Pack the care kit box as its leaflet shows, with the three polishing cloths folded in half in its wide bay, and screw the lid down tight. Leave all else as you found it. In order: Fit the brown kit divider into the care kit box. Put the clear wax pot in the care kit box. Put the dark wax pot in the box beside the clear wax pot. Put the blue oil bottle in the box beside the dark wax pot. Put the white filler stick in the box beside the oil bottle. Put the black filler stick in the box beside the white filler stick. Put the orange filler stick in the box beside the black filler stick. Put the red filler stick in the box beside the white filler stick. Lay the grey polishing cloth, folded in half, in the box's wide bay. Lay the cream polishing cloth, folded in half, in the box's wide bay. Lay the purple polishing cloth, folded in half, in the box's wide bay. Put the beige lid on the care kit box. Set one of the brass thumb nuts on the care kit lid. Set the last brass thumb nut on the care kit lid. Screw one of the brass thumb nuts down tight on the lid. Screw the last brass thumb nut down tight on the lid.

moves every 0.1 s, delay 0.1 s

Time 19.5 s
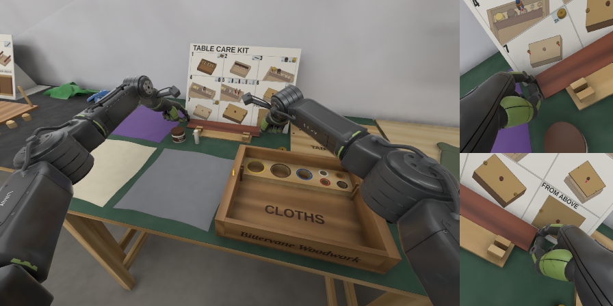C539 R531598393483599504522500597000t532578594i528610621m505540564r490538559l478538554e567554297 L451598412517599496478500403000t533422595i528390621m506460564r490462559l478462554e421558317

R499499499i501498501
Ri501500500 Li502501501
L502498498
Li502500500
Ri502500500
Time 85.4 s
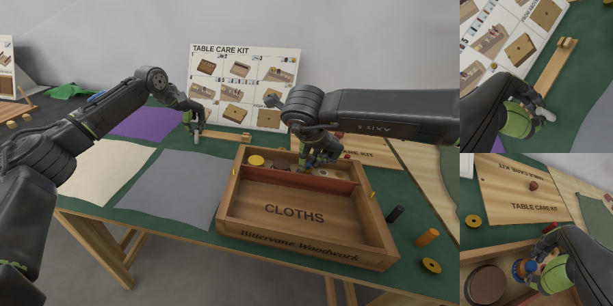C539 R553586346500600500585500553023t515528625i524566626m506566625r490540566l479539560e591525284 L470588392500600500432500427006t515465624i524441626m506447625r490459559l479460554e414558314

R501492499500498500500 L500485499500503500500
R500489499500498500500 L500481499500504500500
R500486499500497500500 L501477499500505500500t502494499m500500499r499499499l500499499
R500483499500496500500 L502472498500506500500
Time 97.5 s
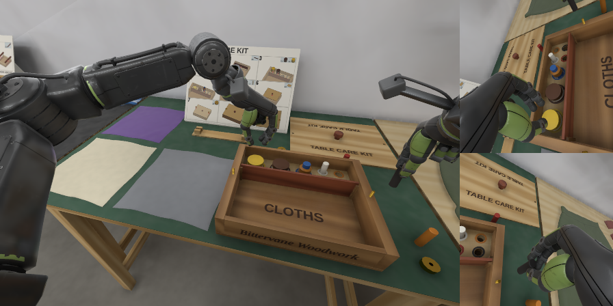C539 R586567322500600500565500576005t515536624i524560626m507551624r490543556l478542551e623527246 L513569349500600500406500465018t514469624i524436626m506437625r490460566l479460559e423536318

R487499512500503500500 L463497500500492500500
R488499512500504500500 L464497499499492500500
R488499512500503500500 L464497499499492500500
R488499511500503500500 L464497500500492501500e473501483
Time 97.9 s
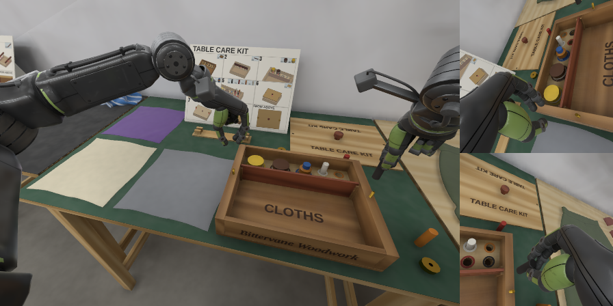C539 R581567328500600500569500573005t515536624i524560626m507552625r490543556l478542551e618524253 L497569349501600500412500453018t514469624i524436626m506437625r490460566l479460559e409537312

R488499511501504500500 L464497500500492501500e475499482
R488500511501504500500 L464498500500492500500
R488501512500503500500 L464498500500492500500
R490505511500503500500 L464498500500491500500
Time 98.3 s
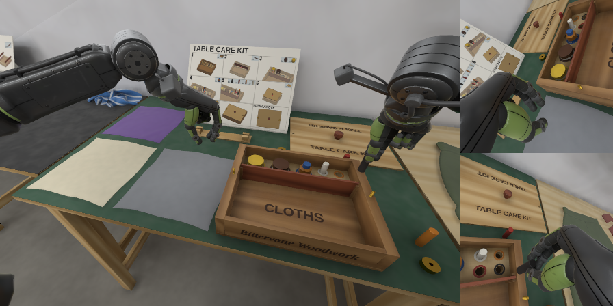C539 R576567333500600500573500569005t515536624i524560626m507552625r490543556l478542551e613522260 L481568349501600500418500443018t514469624i524436626m506437625r490460566l479460559e398538304

R492509509 L465497500500491501500
R494512506 L465499501500492501500
R496514503 L466501502500492500500
R498514501 L468503503500493500500
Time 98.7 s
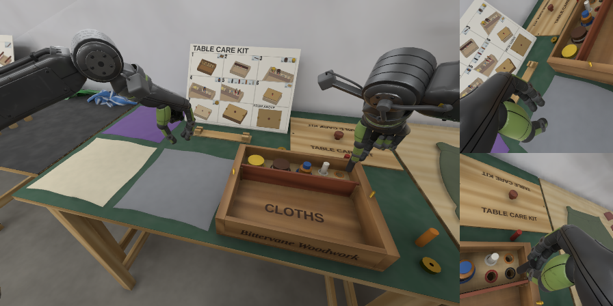C539 R572572337500600500574500567005t515536624i524560626m507552625r490543556l478542551e610523266 L466568350501600500426500432018t514469624i524436626m506437625r490460566l479460559e388541296

R500513499 L470503504500493501500
R501512499 L474503504500494501500
R501511499 L478503503500495500500
R501509499500501500500i499492497 L482502502500495500500
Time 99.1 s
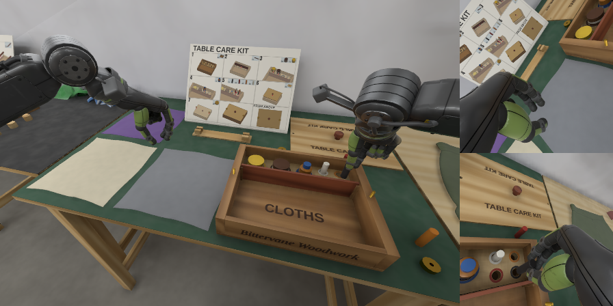C539 R572578337500600500574500567005t515536624i524560626m507552625r490543556l478542551e610525267 L453570352500600500433500425018t514469624i524436626m506437625r490460566l479460559e383545289

R501506499 L485501502500496500500
R500504499 L489501501500497501500
R500503499 L492501500
R501502499 L496500500500499500500
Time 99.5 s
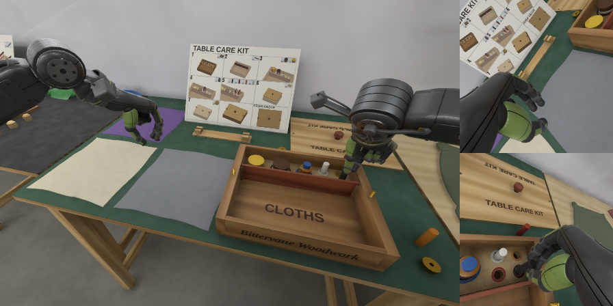C539 R572581337500600500575500567005t515536624i524559625m506552625r490543556l478542551e610527268 L447571353500600500438500422018t514469624i524436626m506437625r490460566l479460559e380547286

hold
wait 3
R501499498
R502499498 L502498498
hold
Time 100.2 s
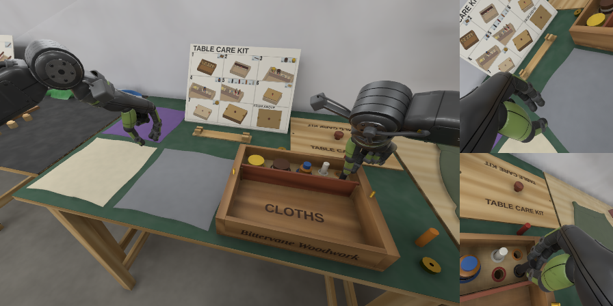C539 R572582337500600500575500567005t515536624i524559625m506552625r490543556l478542551e610527268 L446571353500600499438500421018t514469624i524436626m506437625r490460566l479460559e380547285

L502498499
hold
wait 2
R501500498
hold
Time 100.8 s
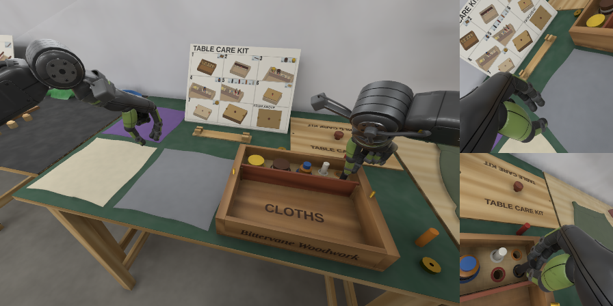C539 R573582337500600500575500567005t515536624i524559625m506552625r490543556l478542551e610527268 L446571353500600499438500421018t514469624i524436626m506437625r490460566l479460559e380547286

R501501498
R501501498
hold
R501500499
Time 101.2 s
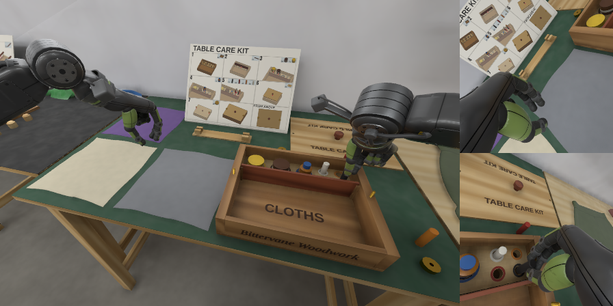C539 R573582337500600500575500567005t515536624i524559625m506552625r490543556l478542551e611527268 L446571353500600499438500421018t514469624i524436626m506437625r490460566l479460559e380547286

R501501499
R501502499
R500502499t503507498
R500501499
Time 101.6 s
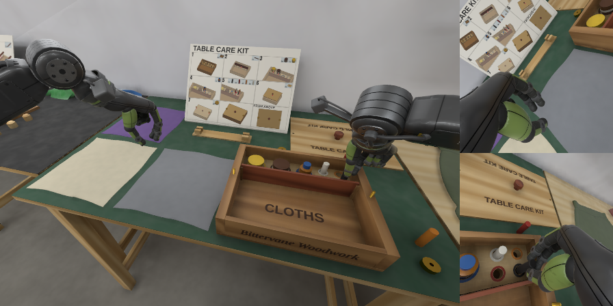C539 R573583337500600500575500567005t515536624i524559625m506552625r490543556l478542551e611528268 L446571353500600499438500421018t514469624i524436626m506437625r490460566l479460559e380547286

R500501499
R501502499
R501502498
R501501498
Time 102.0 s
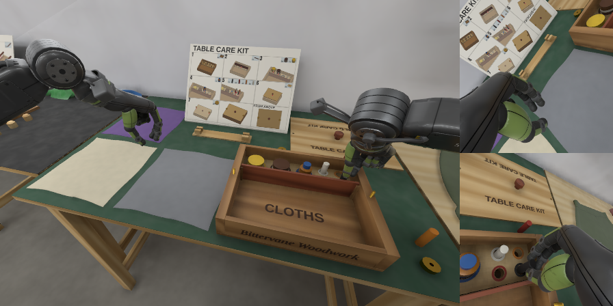C539 R573584337500600500575500567005t516536624i524559625m506551625r490543556l478542551e611528268 L446571353500600499438500421018t514469624i524436626m506437625r490460566l479460559e380547286

R501501499
R500502499
R500501499
hold
